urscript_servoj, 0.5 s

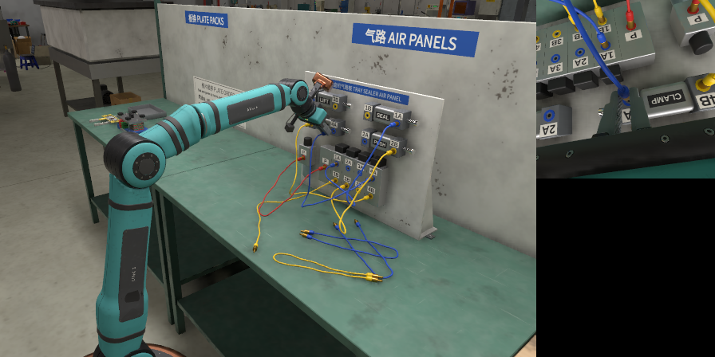R joints -27 6 80 -5 49 7, 796 353 1150, 66 26 -70, -37 93 0, 12. Base. Camera 214 -944 1597, 25 88 -41, 96 -28 0
servoj([-0.4649, 0.1099, 1.3898, -0.0855, 0.8491, 0.1185])
rq_move(226)
set_base([0.000, 0.000, 0.0000])

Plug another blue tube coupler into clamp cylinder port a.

servoj([-0.4633, 0.1392, 1.3567, -0.0880, 0.8515, 0.1197])
rq_move(254)
